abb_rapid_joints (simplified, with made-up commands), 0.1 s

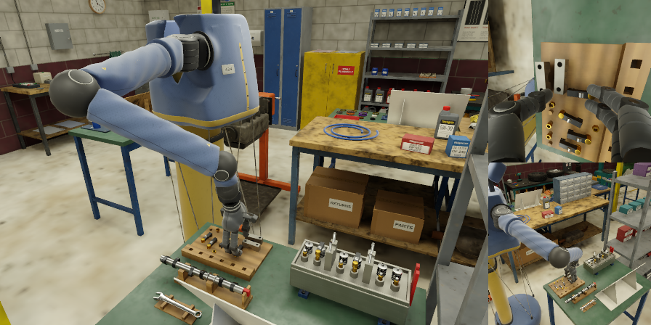R joints 82 71 -118 116 -51 -5 -154, 509 -408 39, -5 25 -97, 21 -94 -26, 59, tips 0 -42 177, 15 40 178, -15 40 178. Torso joints 889. Camera 1124 -1098 763, -59 70 -41, 77 64 -2
MoveAbsJ [81.7,71.4,-118.2,116.3,-50.7,-4.9,-153.5], v10, fine, tool0;
g_MoveTo 59.5;
Set_thumb [0.0,-42.1,176.8];
Set_index [15.2,40.4,177.8];
Set_middle [-15.2,39.5,177.5];
Set_torso [889.1];

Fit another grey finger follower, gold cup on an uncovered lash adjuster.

MoveAbsJ [80.9,72.5,-118.3,117.6,-50.1,-5.6,-153.5], v100, fine, tool0;
g_MoveTo 61.5;
Set_thumb [0.0,-41.4,176.9];
Set_index [15.2,41.5,178.3];
Set_middle [-15.2,41.9,178.2];
